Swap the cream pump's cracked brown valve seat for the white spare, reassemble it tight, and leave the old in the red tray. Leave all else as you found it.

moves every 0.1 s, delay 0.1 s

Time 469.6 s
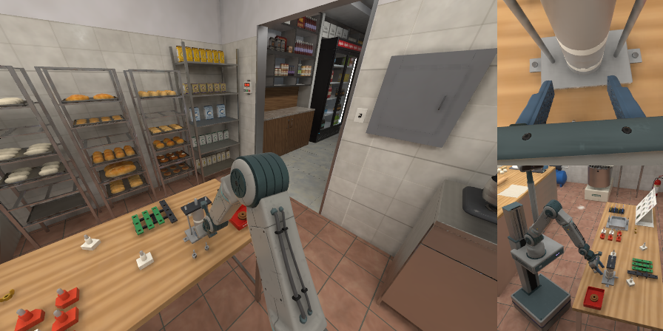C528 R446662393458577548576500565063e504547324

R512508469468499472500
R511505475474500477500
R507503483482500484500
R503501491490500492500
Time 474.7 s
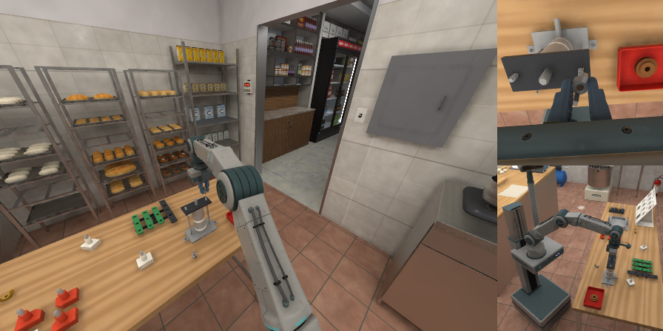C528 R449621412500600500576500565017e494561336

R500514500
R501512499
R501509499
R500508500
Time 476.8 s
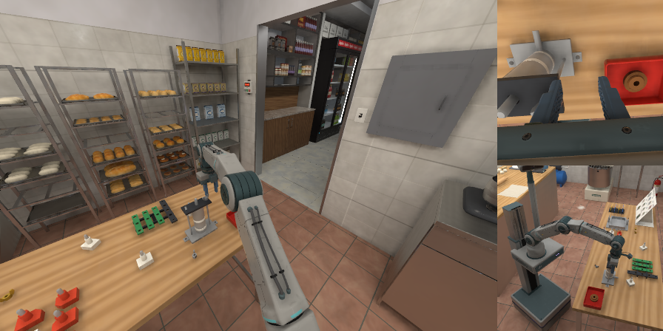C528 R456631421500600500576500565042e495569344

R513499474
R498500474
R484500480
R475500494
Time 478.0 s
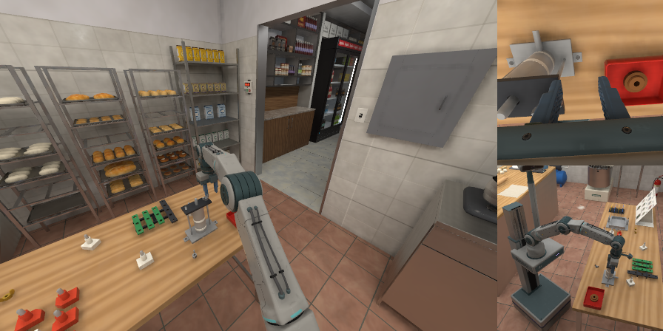C528 R456631421500600500576500565042e494570344

R513499473
R498499475
R484500481
R475500494
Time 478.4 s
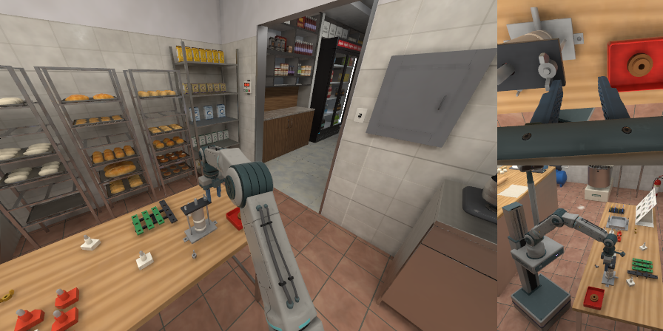C528 R458631412500600500576500565041e499558336

R473500507
R478501520
R486501526
R502501526
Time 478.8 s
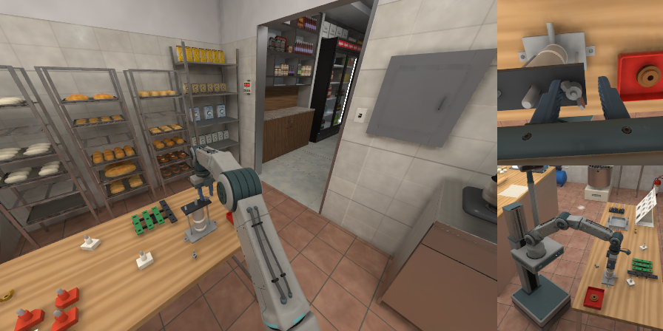C528 R449631416500600500575500566042e494564339

R516500520
R525500506
R527500492
R522499479
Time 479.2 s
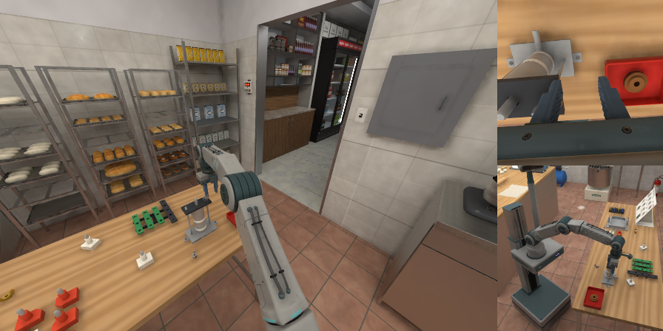C528 R454631422500600500576500565042e494570344

R513499473
R498499475
R484500481
R476501495
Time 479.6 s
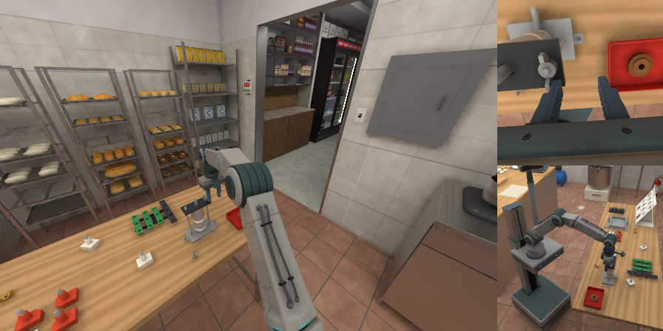C528 R458631412500600500576500565041e499558336

R476501507
R484500509
R493500505
hold
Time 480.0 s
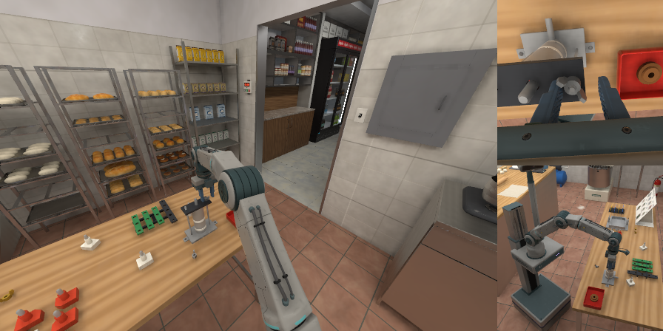C528 R451631413500600500576500566042e495562337

hold
R500491500
R500481499
R499478493
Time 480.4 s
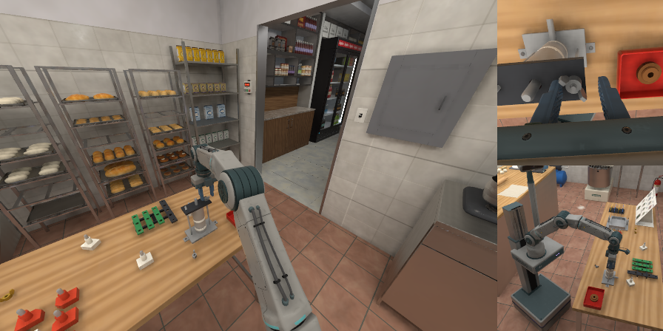C528 R451629413500600500576500565042e495562338

R497483485
R494491471
R491496458
R489499450
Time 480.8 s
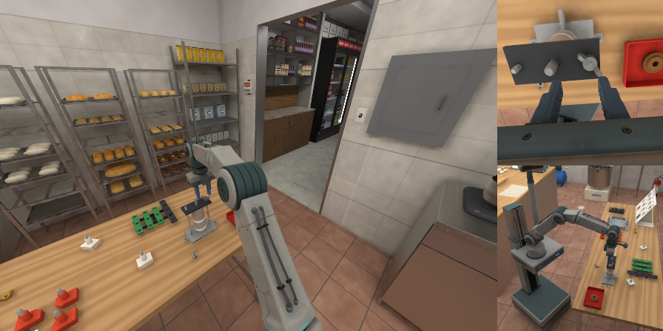C528 R449623404500600500576500565042e496557332

R489500448
R489500447
R490500449
R491508455
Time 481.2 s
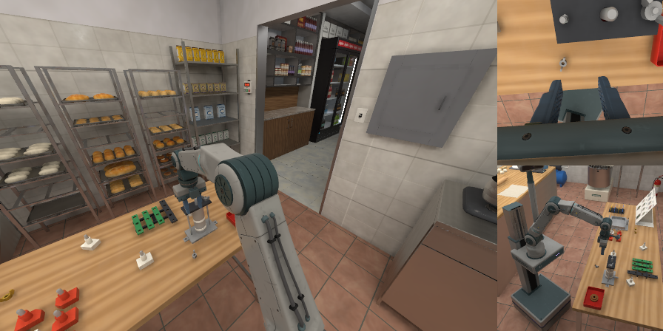C528 R444623384500600500576500565042e498545317

R493518465
R495533480
R498545491
R500552498
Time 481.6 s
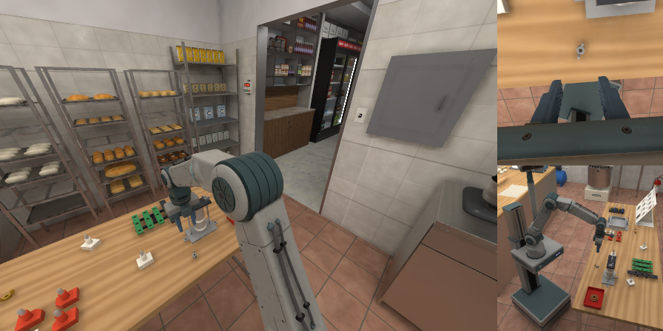C528 R441633369500600500575500566042e498541311

R501552500
R500552500
R500549500
R500539500
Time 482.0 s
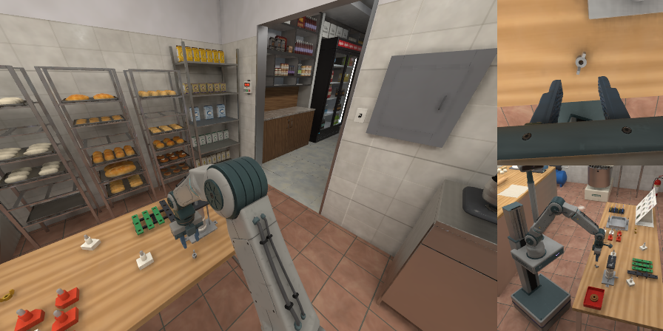C528 R441656369500600500575500566042e493547317

R501526500
R501513500
R500504500
hold
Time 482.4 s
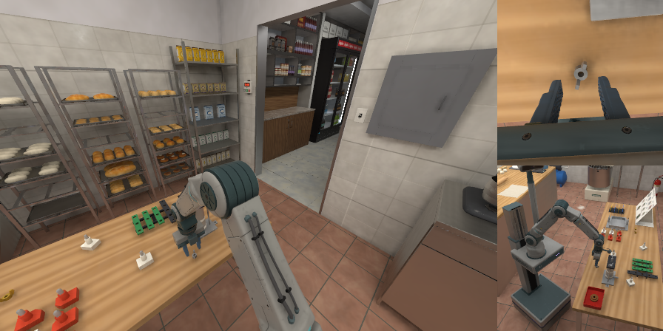C528 R441666369500600500575500566042e490551322

hold
R501505501500499500500
R501511501500498500500
R500515501500498500500
R500515500
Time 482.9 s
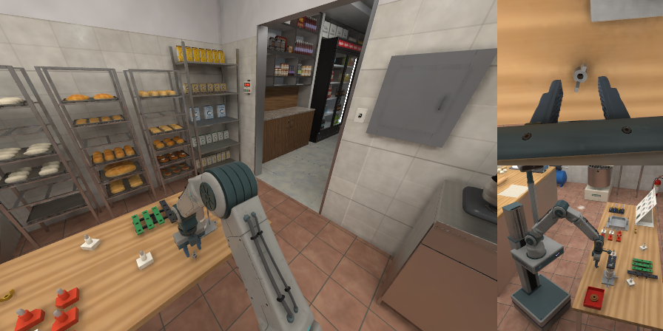C528 R441668369500600500575500566042e489552323

R501514500
R501511500
R500507500
hold
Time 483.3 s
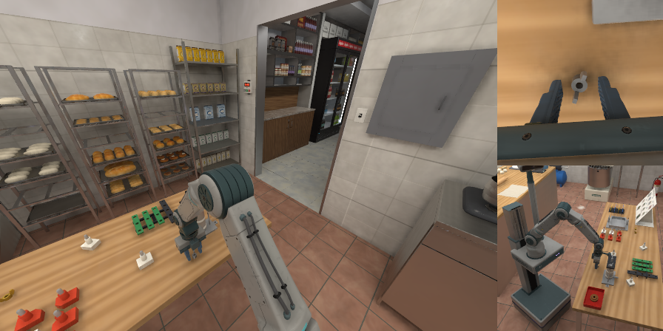C528 R441675369500600500574500568042e487555325

hold
R500499500500500500488
hold
hold
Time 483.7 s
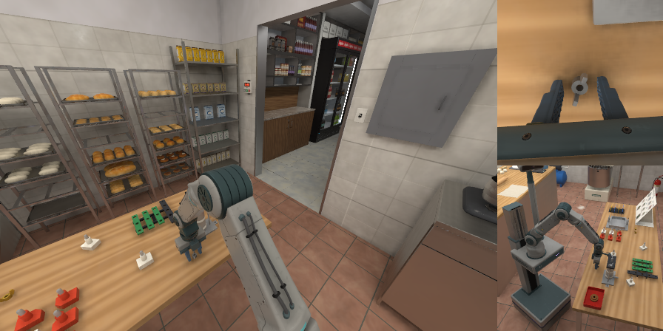C528 R441675369500600500574500568039e487555325

hold
R501500500500500500470
hold
hold
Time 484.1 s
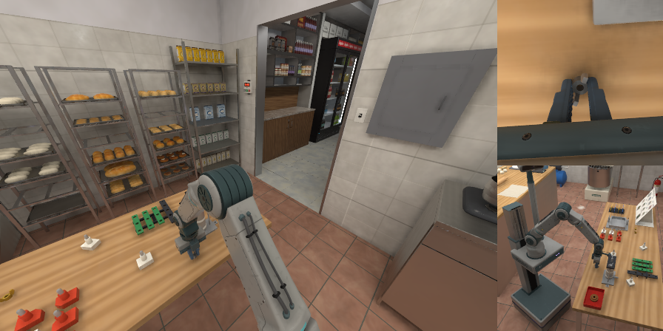C528 R441675369500600500574500568017e487555325

R500500500
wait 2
R500490500
R500478500
R500462499
R500451500
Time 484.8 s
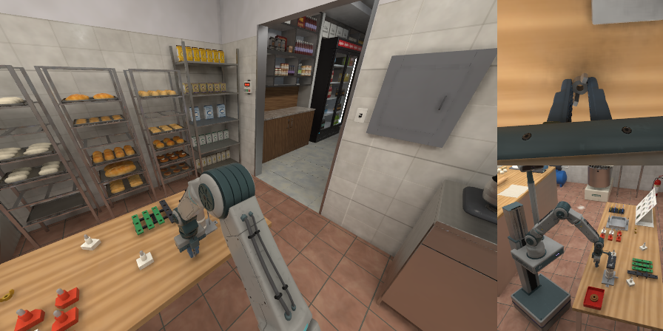C528 R441671369500600500574500568017e488553323

R500446500
R500445500500501500500
R500445500
R499446501500501500500
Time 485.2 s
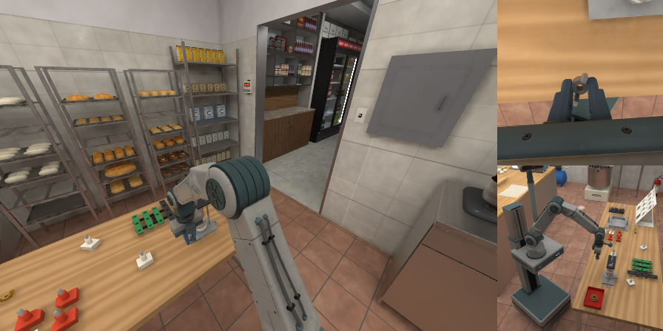C528 R441648369500600500574500567017e495545315

R498447504
R496451510499501499500
R491464523
R485479537
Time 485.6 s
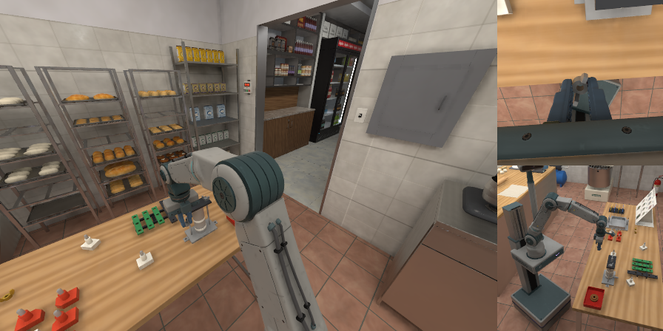C528 R440625371500600500575500566017e499541311

R481493546
R481500547
R485503539501500501500
R489503527
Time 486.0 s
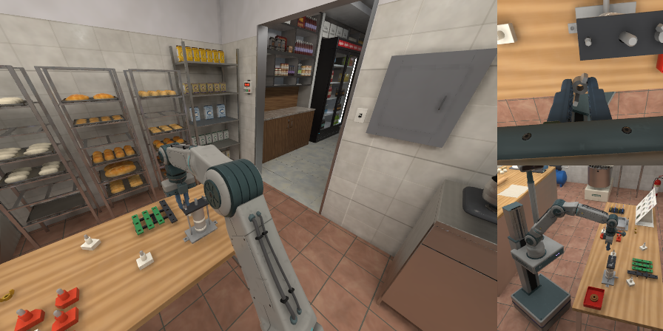C528 R433619389501600499575500566017e490552323

R495501513
hold
R500500500
hold
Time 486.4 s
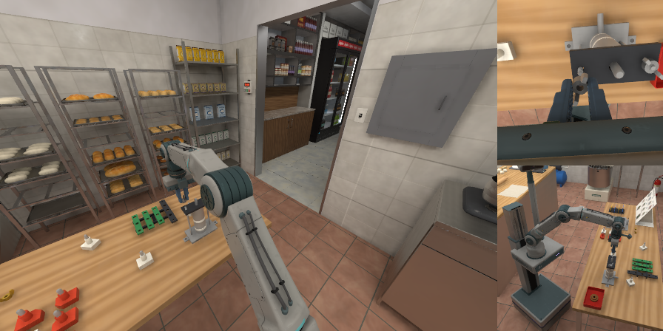C528 R430620396500600500576500566017e487558329

R500501500
R500506500
R500512500
R500514500
